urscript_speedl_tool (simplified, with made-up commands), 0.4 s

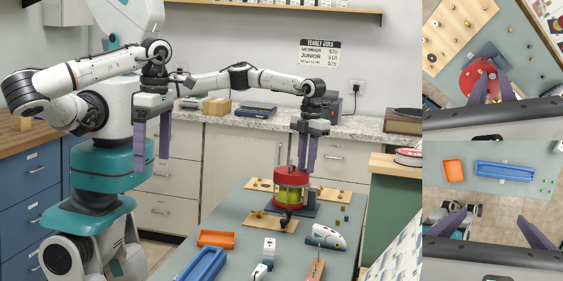R -120 383 1358, 0 100 0, -33 0 -94, 128. L 331 513 1825, 0 100 0, 62 0 -78, 27. Base. Camera 654, 1 23 97, 100 -5 0

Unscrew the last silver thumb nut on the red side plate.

right: speedl(in_tool([0.000, 0.000, 0.000, 0.00, 0.00, 0.00]), a=5)
right: rq_move(0)
left: speedl(in_tool([-0.001, 0.001, 0.002, 0.00, -0.01, 2.09]), a=5)
left: rq_move(240)
set_base([0.000, 0.000, 0.000])
